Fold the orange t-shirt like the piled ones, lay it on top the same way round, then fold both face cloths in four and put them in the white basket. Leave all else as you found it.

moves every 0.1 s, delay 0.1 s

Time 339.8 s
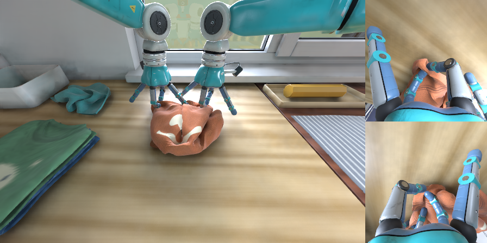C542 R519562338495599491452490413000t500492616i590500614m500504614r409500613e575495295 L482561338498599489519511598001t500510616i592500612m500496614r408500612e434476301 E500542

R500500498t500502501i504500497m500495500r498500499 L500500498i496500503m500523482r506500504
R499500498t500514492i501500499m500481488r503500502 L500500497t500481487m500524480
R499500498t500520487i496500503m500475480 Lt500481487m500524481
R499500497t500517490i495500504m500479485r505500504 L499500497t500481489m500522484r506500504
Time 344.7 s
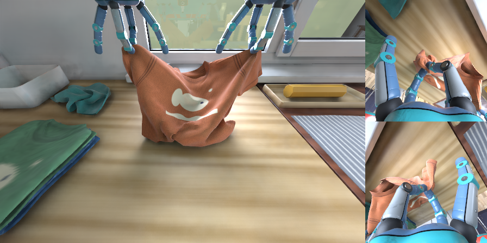C542 R541519333500600500499500400000t500493620i575500622m500504619r424500622e601472293 L472519334500600500501500600000t500509621i575500622m500496619r425500622e413445297 E500542

hold
hold
L500498499
hold
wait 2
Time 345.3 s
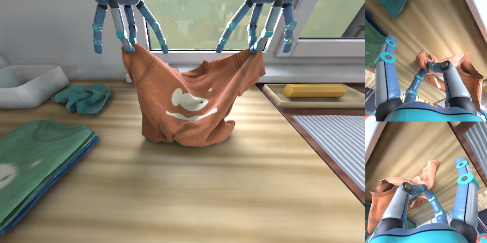C542 R541519333500600500499500400000t500493620i575500622m500504619r424500622e600472293 L472519334500600500501500600000t500509621i575500622m500496619r425500622e413445297 E500542

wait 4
R501494499 L498494500
R503488499 L496488500
R504482500501500500500 L494481500501499500500
R505477501 L493477501
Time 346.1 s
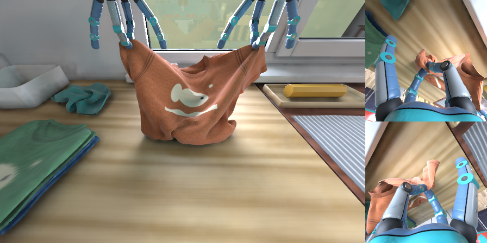C542 R541516333500600500499500400000t500493620i575500622m500504619r424500622e601471293 L471516334500600500501500600000t500509621i575500622m500496619r425500622e412443297 E500542

R506473502502500500500e503483499 L493473502502500500500
R506469503 L492469504
R505468504501500500500 L492467503502500501500
R504467504502500500500 L493466504
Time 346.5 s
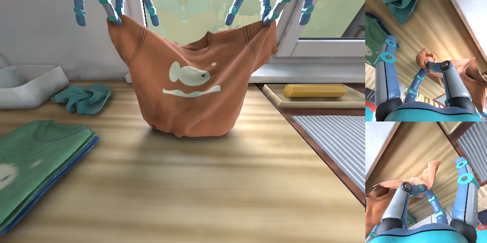C542 R544504335500600502499502400000t500493620i575500622m500504619r424500622e602465293 L467504336500600502501498600000t500509621i575500622m500496619r425500622e409438294 E500542

R503467504 L495467505502500500500
R503467505502500500500e497478499 L496467506503500500500
R502467506502500500500e496472498 L497467506
R502466507503500500500e495475498 L497466507502500500500
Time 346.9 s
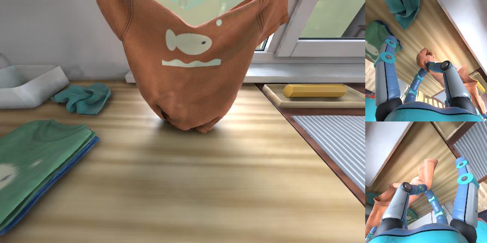C542 R545490337500600505499505400000t500493620i575500622m500504619r424500622e601457293 L465490338500600506501494600000t500509621i575500622m500496619r425500622e408432291 E500542

R501466508503500500500e493477498 L498466508503500500500
R501467509503500500500e492475497 L497467508503500500500e506487495
R501468510e491477498 L498468509502500500500e509487495
R501469510503500500500 L499469510503500500500e510490498
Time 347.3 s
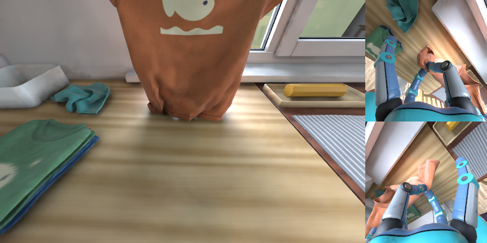C542 R546476341500600509499509400000t500493620i575500622m500504619r424500622e599445291 L464476342500600509501491600000t500509621i575500622m500496619r425500622e410427289 E500542

R500470512504500499500 L499470512504500500500
R501471514504500499500 L498471514504500500500
R501474514504500500500 L498474514504500500500
R500478513504500500500 L499478513503500501500
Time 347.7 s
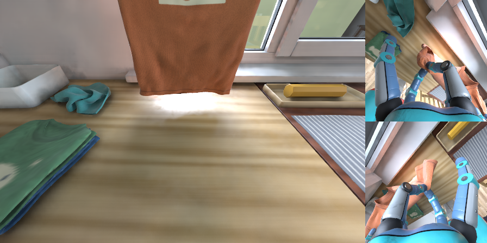C542 R546464347500599514499514401000t500493620i575500622m500504619r424500622e593438291 L463464348500599514501486599000t500509621i575500622m500496619r425500622e415423288 E500542

R500483511503500500500 L500483511503500501500
R500488508502500500500 L500488508
R500492504 L500492504
L500496500501500500500
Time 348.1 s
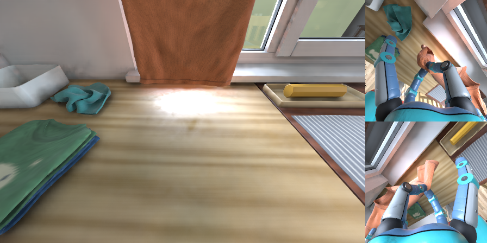C542 R546458352500599517499517401000t500493620i575500622m500504619r424500622e588435291 L463458353500599517501483599000t500509621i575500622m500496619r425500622e420422288 E500542

hold
hold
hold
hold
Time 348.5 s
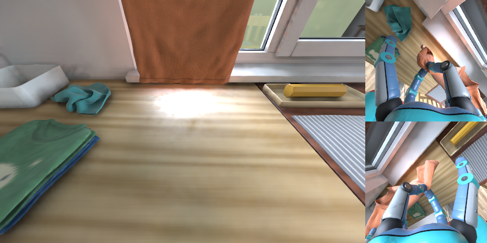C542 R546457352500599517499517401000t500493620i575500622m500504619r424500622e588435292 L463457353500598518501482598000t500509621i575500622m500496619r425500622e420422288 E500542

hold
E500499
E500486
E500463
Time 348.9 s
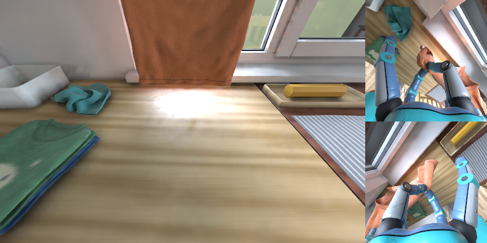C542 R546458352500599517499517401000t500493620i575500622m500504619r424500622e588435292 L463457353500598518501482598000t500509621i575500622m500496619r425500622e420422288 E500542

E500440
E500434
E500450
hold
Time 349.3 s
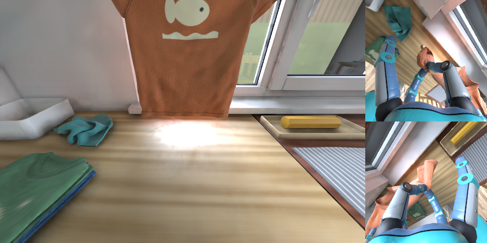C529 R546462350500599517499517401000t500493620i575500622m500504619r424500622e588440290 L463462351500598518501482598000t500509621i575500622m500496619r425500622e420427287 E500529

hold
hold
hold
hold
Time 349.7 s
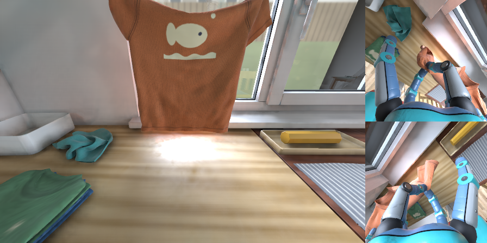C525 R546464350500599517499517401000t500493620i575500622m500504619r424500622e588441290 L463464351500598518501482598000t500509621i575500622m500496619r425500622e420428287 E500525

hold
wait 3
Re501494497
R500499499e501489495
Re501488494
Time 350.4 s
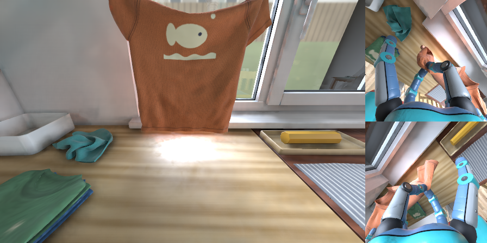C525 R546464350500599517499517401000t500493620i575500622m500504619r424500622e588440289 L463464351500598518501482598000t500509621i575500622m500496619r425500622e420428287 E500525

Re500488494
R501498500e499488494 L500498500
R501499504502500500500e498493498 L501499505502500500500
R501500510504500500500e498499500 L501500511504500500500
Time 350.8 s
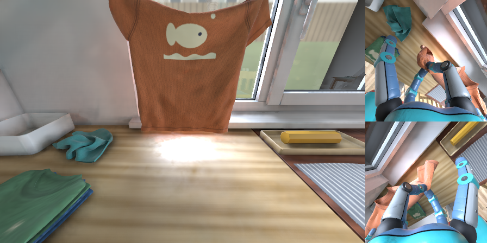C525 R546464350500598517499517402000t500493620i575500622m500503619r424500622e588435286 L463464351500598518501482598000t500509621i575500622m500496619r425500622e420429287 E500525

R501502517507500500500 L502503517507500500500
R501504521509500500500 L502505521509500499500
R501509521511500500500 L502509521511500499500m500531470
R501513521512500500500 L501514520512500500500
